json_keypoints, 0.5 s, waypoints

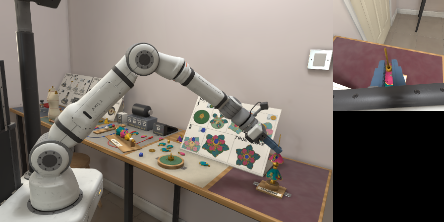R 816 97 162, 76 -27 -59, -33 -94 -1, 12. Base. Camera 385 -695 475, 3 97 -23, 100 -2 5
{"arm": {"points": [724.8, 128.7, 233.7, 821.3, 111.9, 162.5, 810.6, 81.6, 162.4]}, "base": [0.0, 0.0, 0.000]}

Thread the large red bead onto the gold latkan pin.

{"arm": {"points": [725.3, 128.8, 224.6, 823.9, 119.2, 152.9, 808.1, 74.9, 152.6]}}
